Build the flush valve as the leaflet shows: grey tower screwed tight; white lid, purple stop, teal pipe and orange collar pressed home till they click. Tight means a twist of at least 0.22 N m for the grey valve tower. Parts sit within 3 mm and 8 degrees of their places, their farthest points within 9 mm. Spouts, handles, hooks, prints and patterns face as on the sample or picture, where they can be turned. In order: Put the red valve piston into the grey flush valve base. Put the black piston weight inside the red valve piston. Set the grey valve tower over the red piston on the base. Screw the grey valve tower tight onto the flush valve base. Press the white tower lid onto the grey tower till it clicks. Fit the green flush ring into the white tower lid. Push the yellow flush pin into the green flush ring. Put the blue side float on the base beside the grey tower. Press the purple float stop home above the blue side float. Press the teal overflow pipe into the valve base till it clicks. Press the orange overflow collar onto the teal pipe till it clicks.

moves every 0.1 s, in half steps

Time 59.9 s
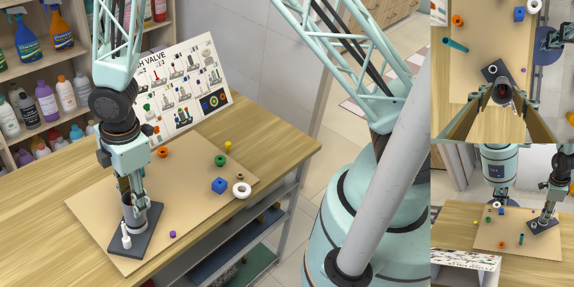C542 R453703415500600500557500418058e488506410

R500502500500578500500
R500502500500578500500
R500502500500578500500
R500502500500580500500
R500502500500580500500
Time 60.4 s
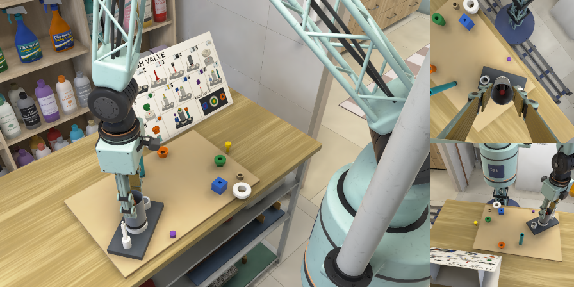C542 R453703415500600500485500401058e487506410

R500502500500580500500
R500502500500578500500
R500502500500578500500
R500502500500578500500
R500502500500580500500
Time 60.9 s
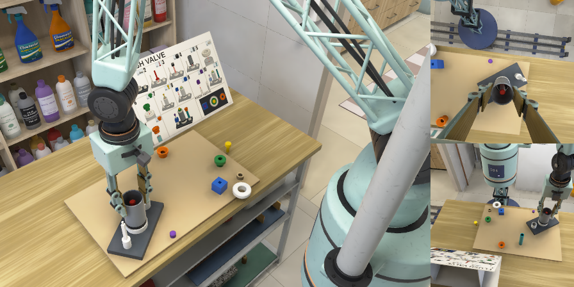C542 R453703415500600500426500433058e487506410

R500502500500580500500
R500502500500578500500
R500502500500578500500
R500502500501578501500
R500502500500578500500
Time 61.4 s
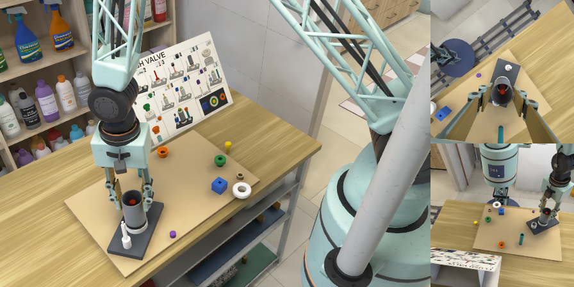C542 R453703415500600500401500510058e487506410

R500502500500580500500
R500502500500580500500
R500502500500578500500
R500502500500578500500
R500502500500580500500
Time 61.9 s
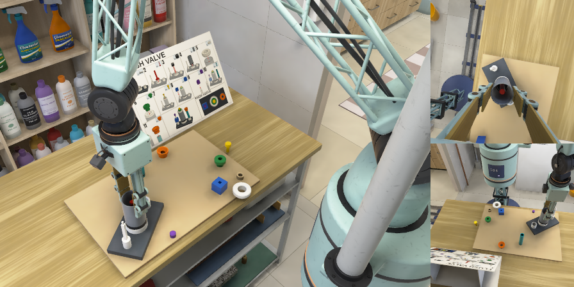C542 R453703415500600500429500571058e487506410

R500502500500580500500
R500502500500578500500
R500502500500570500500
R500502500500556500500
R500500500500532500500
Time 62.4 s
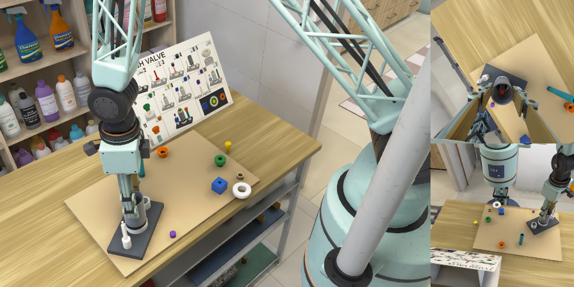C542 R453703415500600500498500600058e487506410

hold
hold
R500500500500498500511
hold
hold
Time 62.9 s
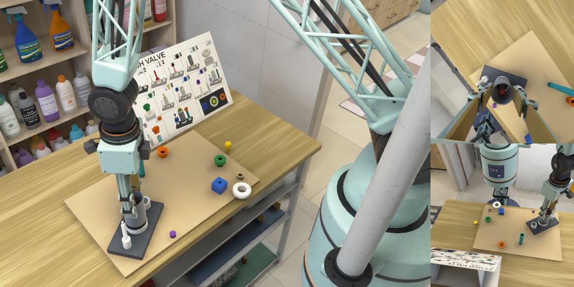C542 R453703415500600500502500600061e487506410

hold
R500500500500496500500
R500500500500476500500
R500500500500452500500
R500500500500434500500
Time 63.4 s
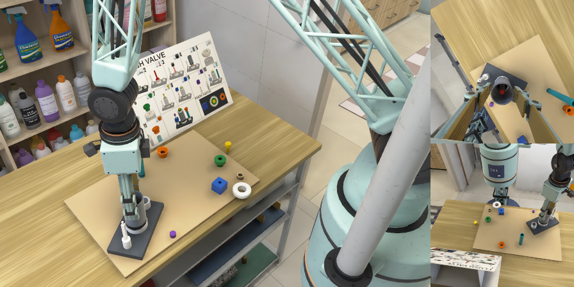C542 R453703415500600500483500599069e487506410

R500500500500424500500
R500500500500424500500
R500500500500434500500
R500500500500450500500
R500500500500474500500
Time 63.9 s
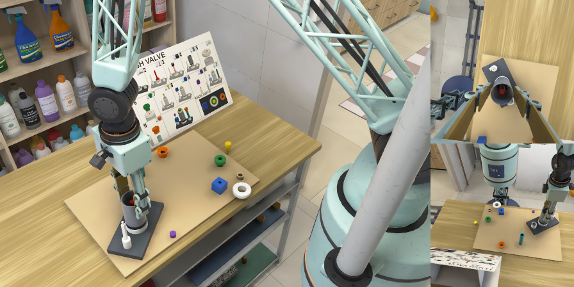C542 R453703415500600500430500572069e487506410

hold
hold
R500500500500500500487
hold
hold
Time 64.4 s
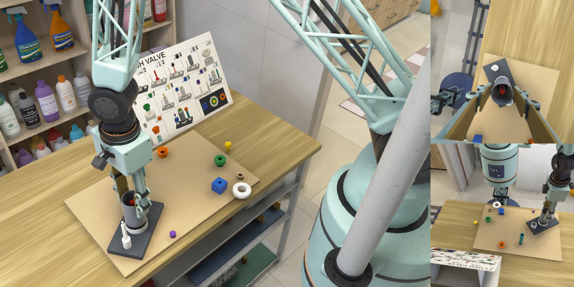C542 R453703415500600500425500566059e487506410

hold
R500500500500504500500
R500502500500528500500
R500502500500560500497
R500502500500576500500
